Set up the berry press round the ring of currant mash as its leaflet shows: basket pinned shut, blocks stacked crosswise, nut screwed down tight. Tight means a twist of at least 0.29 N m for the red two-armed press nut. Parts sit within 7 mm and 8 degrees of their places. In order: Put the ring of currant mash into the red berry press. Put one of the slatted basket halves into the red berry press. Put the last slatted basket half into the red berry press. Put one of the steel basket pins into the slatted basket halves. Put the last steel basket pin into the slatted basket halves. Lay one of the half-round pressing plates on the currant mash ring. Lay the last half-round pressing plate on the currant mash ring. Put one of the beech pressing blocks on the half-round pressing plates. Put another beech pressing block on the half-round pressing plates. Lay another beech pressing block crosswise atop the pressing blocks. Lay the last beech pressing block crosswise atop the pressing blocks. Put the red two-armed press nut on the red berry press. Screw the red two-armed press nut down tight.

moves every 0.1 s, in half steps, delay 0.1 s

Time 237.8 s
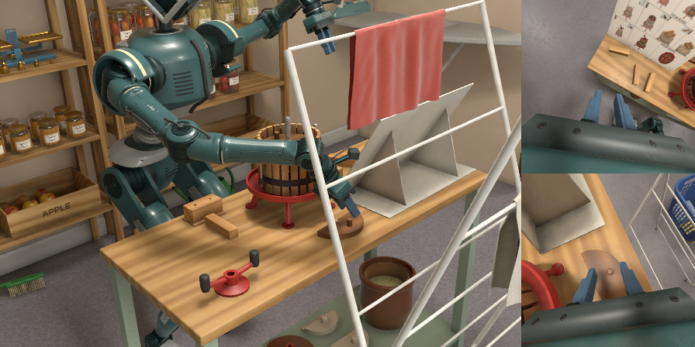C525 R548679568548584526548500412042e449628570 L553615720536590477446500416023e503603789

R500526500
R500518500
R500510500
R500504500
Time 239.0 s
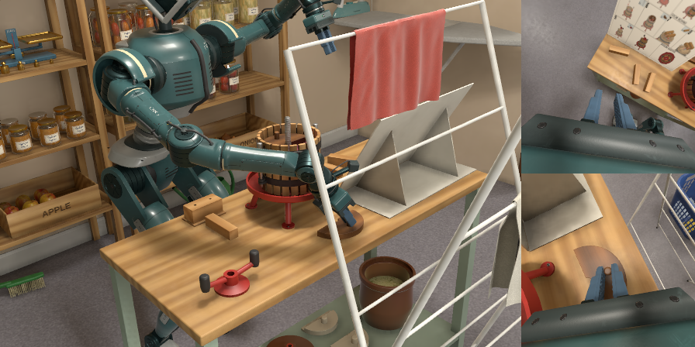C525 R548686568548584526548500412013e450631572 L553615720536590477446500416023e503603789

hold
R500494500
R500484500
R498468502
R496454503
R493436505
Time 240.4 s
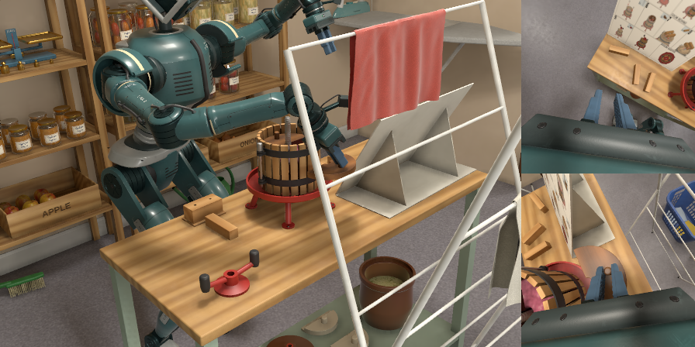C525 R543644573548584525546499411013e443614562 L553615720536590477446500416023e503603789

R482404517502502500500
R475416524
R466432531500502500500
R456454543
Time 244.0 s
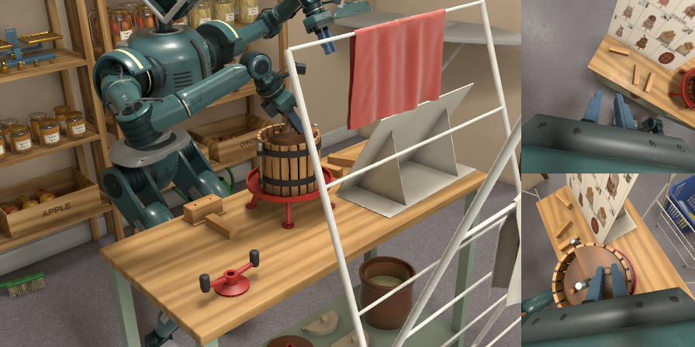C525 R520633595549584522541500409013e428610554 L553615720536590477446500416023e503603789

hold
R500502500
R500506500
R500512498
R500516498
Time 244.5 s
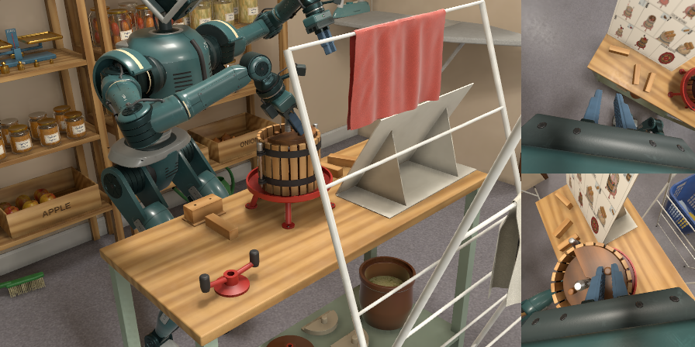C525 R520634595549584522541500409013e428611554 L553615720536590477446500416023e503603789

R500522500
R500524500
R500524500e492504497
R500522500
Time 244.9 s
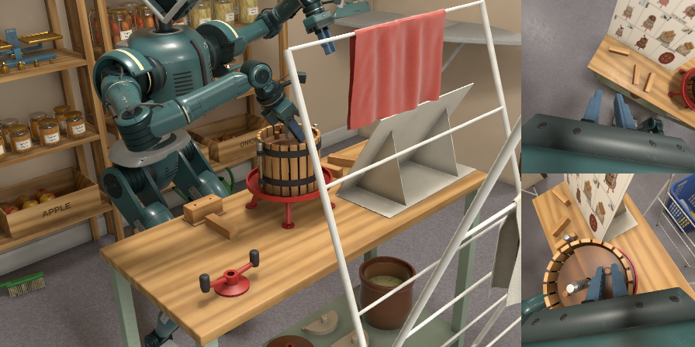C525 R520639595549584522541500409013e427613554 L553615720536590477446500416023e503603789

R500516500
R500514500
R500508500
R500504500
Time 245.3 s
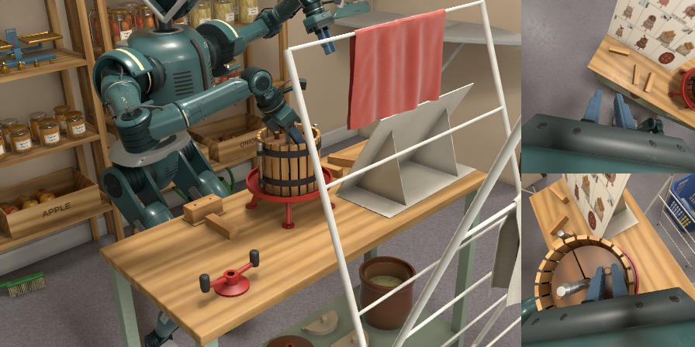C525 R520642595549584522541500409013e426614554 L553615720536590477446500416023e503603790

hold
hold
R500502500498500500514
R500502500498500500510
hold
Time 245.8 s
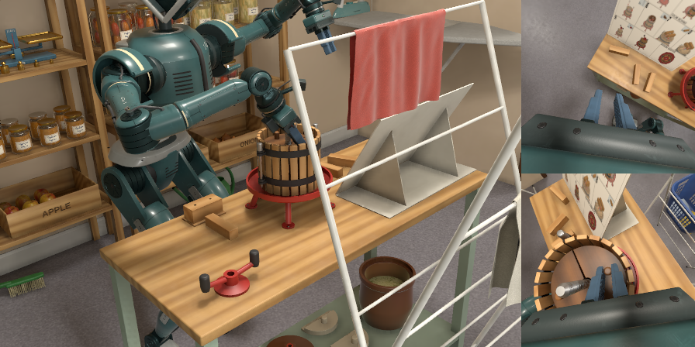C525 R520643595549584522541500409017e426614554 L553615720536590477446500416023e503603790

hold
hold
hold
R500492500
R500482500
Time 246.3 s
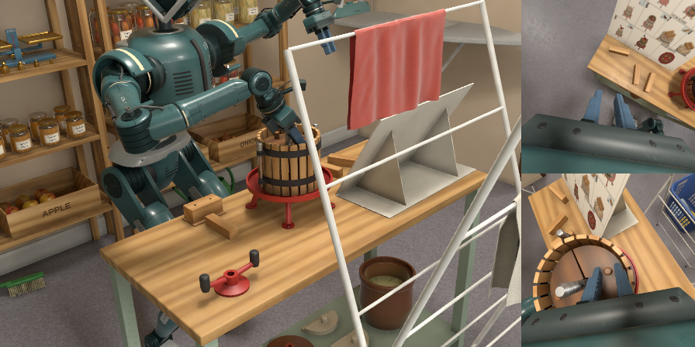C525 R520643595549584521541499409023e426614554 L553615720536590477446500416023e503603790

R500466502
R500452500
R501442496500502500500
R501440490500504502529
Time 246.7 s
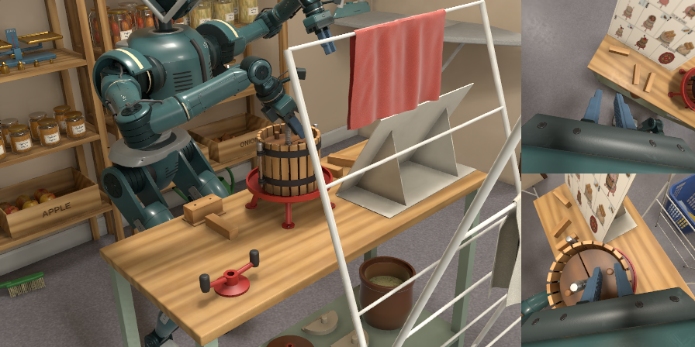C525 R520634595549584521541499409023e427611554 L553615720536590477446500416023e503603790

R497448478500510502500
R491462465499516504500
R475478451497524507500
R460490445497530508500
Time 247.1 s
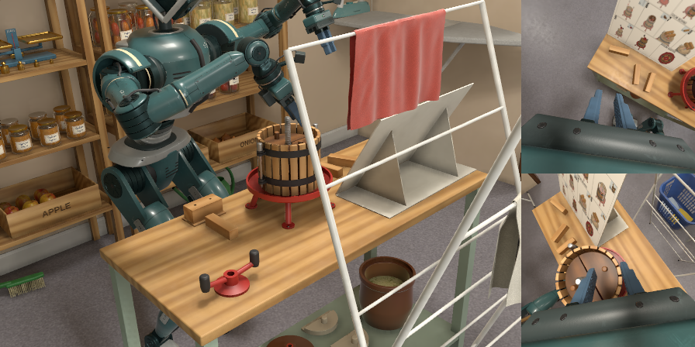C525 R518624589549586516532500405048e427605554 L553615720536590477446500416023e503603790

R442498448499534508500
R429502454499534508500
R423506458499534508500
R424512464499536510500
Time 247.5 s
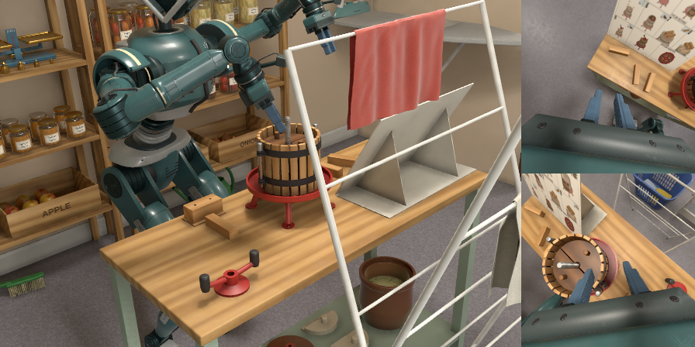C525 R505624578546589503507500400052e417604551 L553615720536590477446500416023e503603790

R430524474499536510500
R435540483501534510500
R442558492501534510500
R448568501501534510500
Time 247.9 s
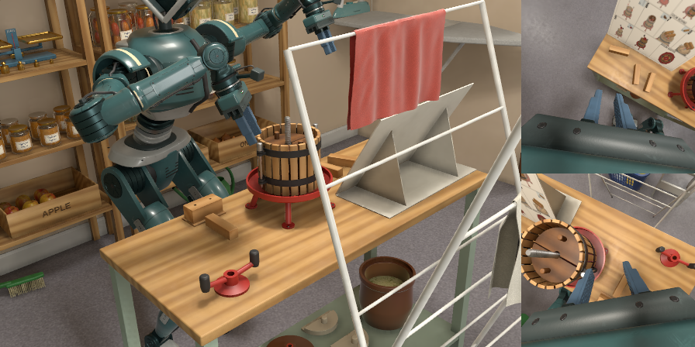C525 R490631573540591492480500402052e404605549 L553615720536590477446500416023e503603790

R450574505503536510500
R450576507503536510500e472514500
R450576507503534508500e472512502
R452574507503534508500
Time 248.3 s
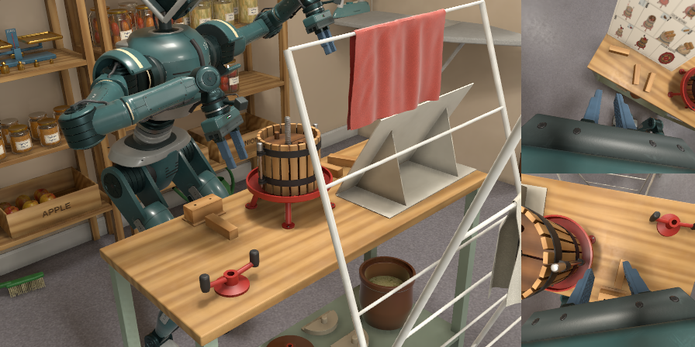C525 R479647575530594485455500411052e397608549 L553615720536590477446500416023e503603790

R450574507505534507500
R451574509505534507500
R457566508505532507500
R465556507505526505500
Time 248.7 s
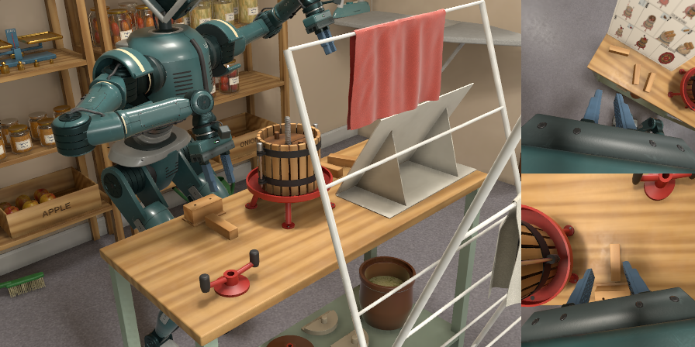C525 R468663576521596482433500426052e391613550 L553615720536590477446500416023e503603790

R474540504503518504500
R482526503503512504500
R492512503
hold
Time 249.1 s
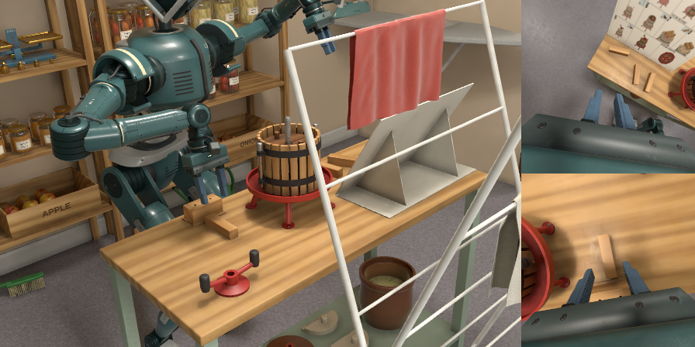C525 R463671577516597482424500435052e389615551 L553615720536590477446500416023e503603790

R500500500500500500500
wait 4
R500508502
R498518502
R499532504500502500500
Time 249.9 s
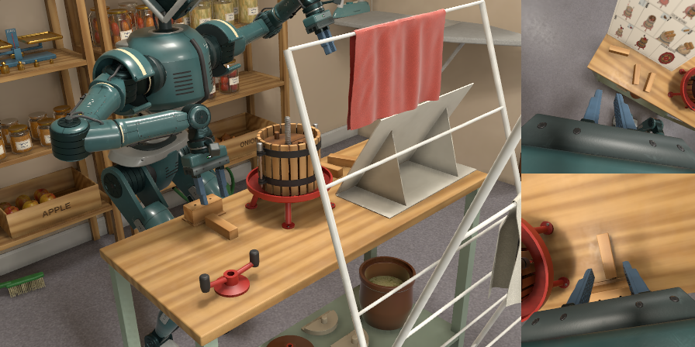C525 R463672577516597482424500435052e389616551 L553615720536590477446500416023e503603790

R497546505
R499554504500502500500
R498556502
R498548502
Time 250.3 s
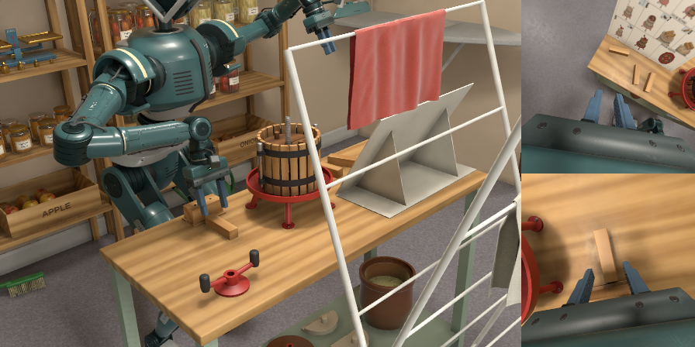C525 R463681578515597481423500436052e390619551 L553615720536590477446500416023e503603790

R498536500
R500522500
R500512502
R500506502e502496498
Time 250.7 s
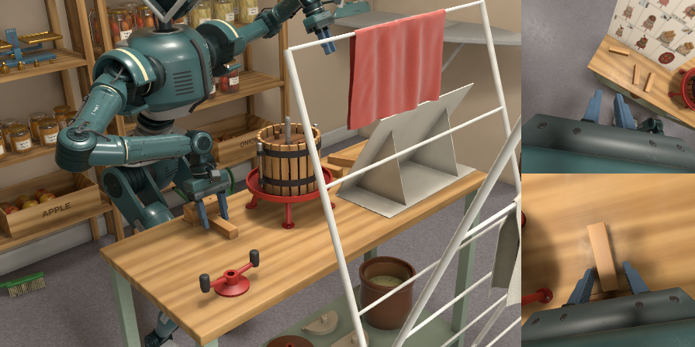C525 R462689578515597481423500436052e390622552 L553615720536590477446500416023e503603790

R500502500
hold
R500500500500500500460
R500500500500500500460
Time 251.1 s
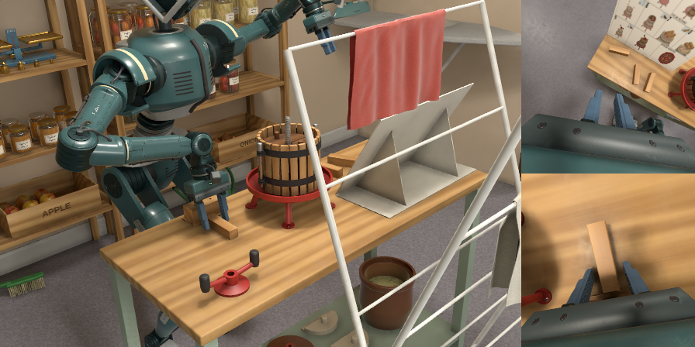C525 R463690578515597481423500436052e391622551 L553615720536590477446500416023e503603789

R500500500500500500460
R500500500500500500460
hold
hold
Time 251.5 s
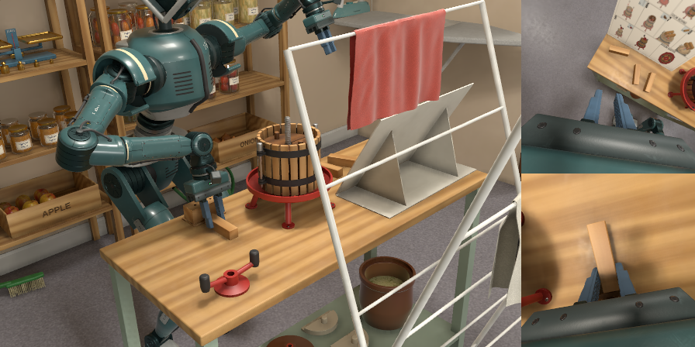C525 R463690578515597481423500436027e391622551 L553615720536590477446500416023e503603789

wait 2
R500494500
R500484500
R502466502
R507450503
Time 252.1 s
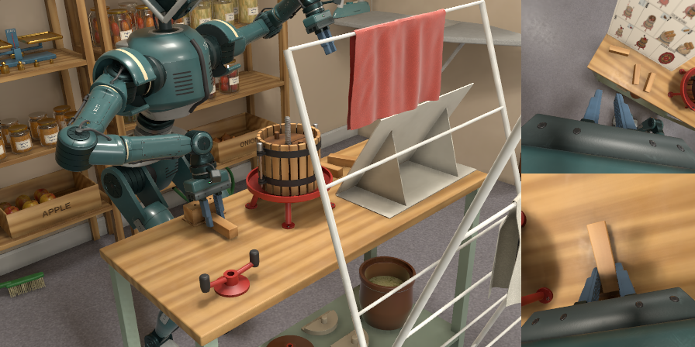C525 R463689578515597481423500436027e390621551 L553615720536590477446500416023e503603789

R511432507
R518416510
R522406513
R524402515e537466493
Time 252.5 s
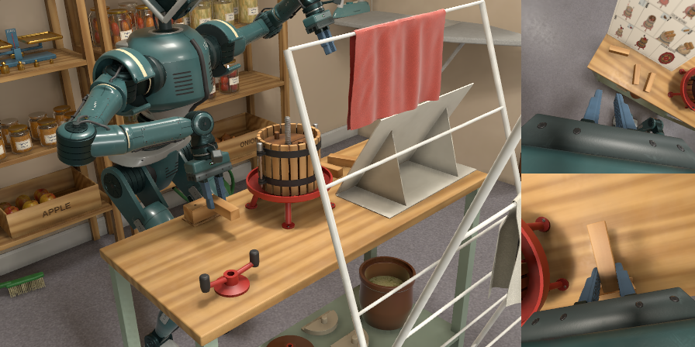C525 R465674580516597481423500436027e393618550 L553615720536590477446500416023e503603789

R527398516
R529396516
R527398516
R527400516500498500500e551456505
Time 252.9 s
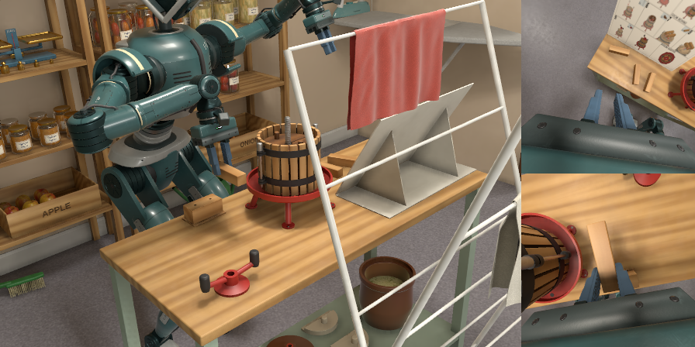C525 R470652583516597481423500436027e402610549 L553615720536590477446500416023e503603789

R529402518e548436507
R533406520e540416512
R542424526e543412520
R555444535e558432526
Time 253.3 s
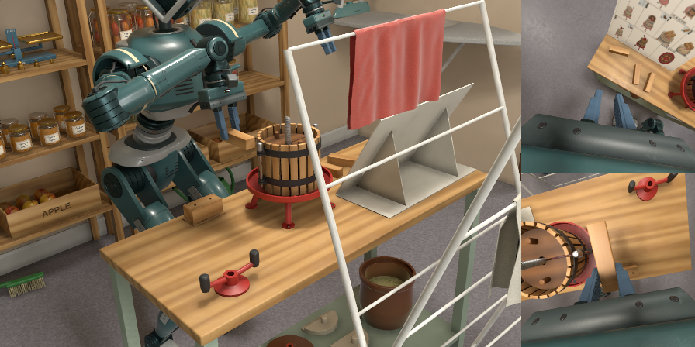C525 R477630587515597481424500435027e412596551 L553615720536590477446500416023e503603789

R569466543e569444533
R577486548e576460538
R573506544e572482534
R562524538500498498500
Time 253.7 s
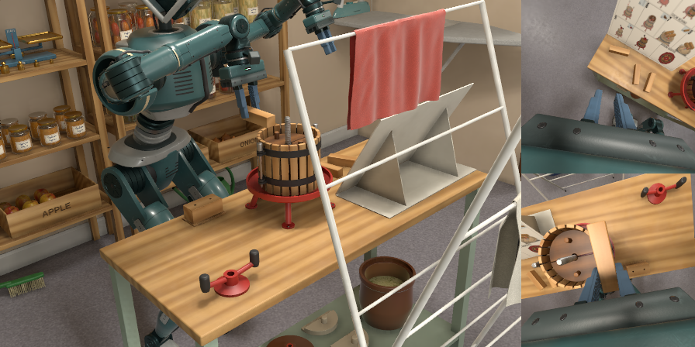C525 R491622596515597481424499435027e427584558 L553615720536590477446500416023e503603789

R542536526
R525540517
R511534507
R502526502
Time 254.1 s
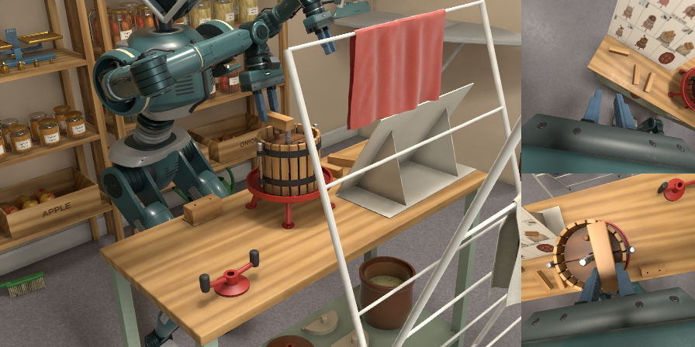C525 R501629602516597481424500435027e437585562 L553615720536590477446500416023e503603789

R498516500
hold
R500500500
hold
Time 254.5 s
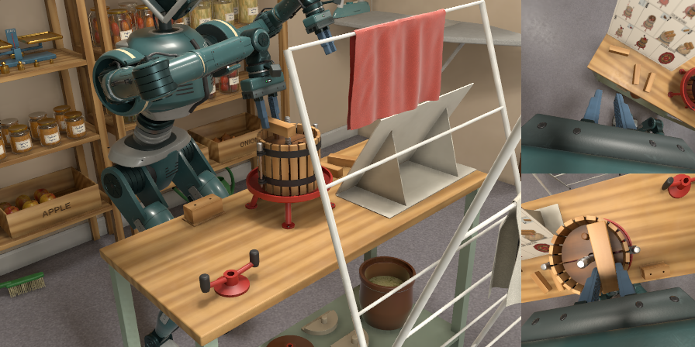C525 R501632602516597482424500435027e438587562 L553615720536590477446500416023e503603789

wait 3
R502504500
R502510502
R505520503
R507528505500502500500
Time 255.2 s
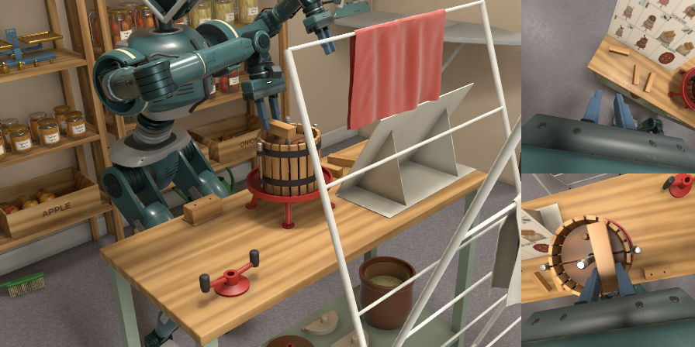C525 R502634603516597482424500435027e438587562 L553615720536590477446500416023e503603789

R505532505
R505532505
R503528504502500498500
R502520502
